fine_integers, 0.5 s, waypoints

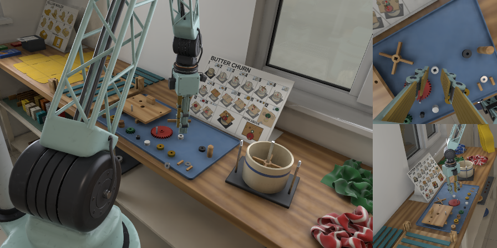R 647 256 69, 0 0 -100, -58 -81 0, 36. Base. Camera -148 -395 716, 67 53 -53, 65 -76 7
64657,25631,6910,29882,-9643,-42,3559,0,0,0

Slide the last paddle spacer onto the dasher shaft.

64576,25730,3177,29897,-9647,-36,3559,-2,-4,0
